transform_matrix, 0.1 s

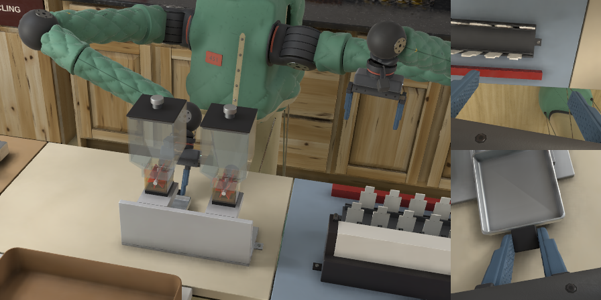R 689 68 29, 52 9 -85, 17 -99 0, 29. L 573 550 313, 0 0 -100, 0 -100 0, 110. Camera 1925 662 1012, -80 -29 -53, -36 93 4
right matrix: 0.837 0.172 0.520 0.689 0.149 -0.985 0.087 0.068 0.527 0.004 -0.850 0.029; gripper: 0.029
left matrix: 1.000 0.001 -0.002 0.573 0.001 -1.000 -0.001 0.550 -0.002 0.001 -1.000 0.313; gripper: 0.110

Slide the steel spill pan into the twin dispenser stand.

right matrix: 0.834 0.172 0.524 0.720 0.148 -0.985 0.089 0.072 0.531 0.003 -0.847 0.029; gripper: 0.000
left matrix: 1.000 0.001 -0.001 0.573 0.001 -1.000 -0.001 0.550 -0.001 0.001 -1.000 0.313
